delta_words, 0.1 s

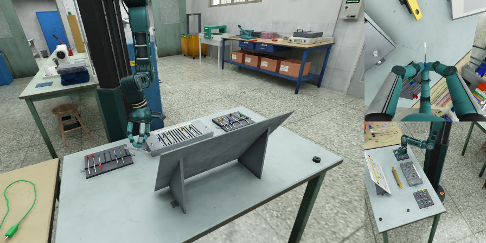R -208 457 664, -15 84 -52, -53 -51 -67, 2, tips 0 -10 152, 8 5 152, -7 4 151. Base. Camera 1375, -3 48 88, 100 6 0

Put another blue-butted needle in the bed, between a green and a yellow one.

R right 26 down 7 away 35 tipaway 5 cw 20 tipright 9 close 2t500507497i492493495m506497496 B500500500
